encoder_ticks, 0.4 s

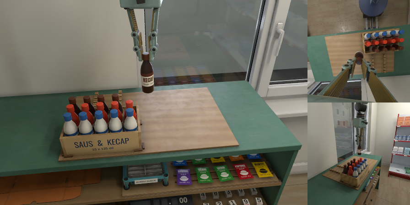R joints 23 34 106 0 35 -9, 735 -307 313, 8 -4 -100, 24 97 -2, 23. Torso joints 225. Base. Camera -77 -256 647, 83 -7 -55, -10 -99 -2
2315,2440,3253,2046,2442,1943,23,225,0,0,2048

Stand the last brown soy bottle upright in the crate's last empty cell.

2270,2459,3304,2092,2380,1794,14,225,0,0,2048
